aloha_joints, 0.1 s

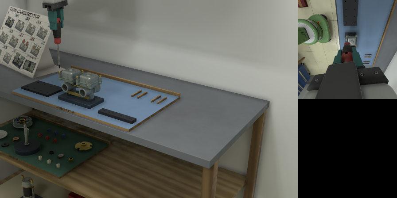R joints -78 82 83 136 -89 -100 -156, 594 66 320, 0 0 -100, 99 15 0, 31. Torso joints 592. Base. Camera -581 -1080 705, 78 48 -39, 53 -85 2
[-1.366, 1.432, 1.457, 2.376, -1.551, -1.750, -2.724, 0.33, 0.592, 0.000, 0.000, 0.000]

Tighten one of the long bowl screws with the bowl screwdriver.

[-1.364, 1.432, 1.457, 2.376, -1.552, -1.750, -2.726, 0.23, 0.592, 0.000, 0.000, 0.000]
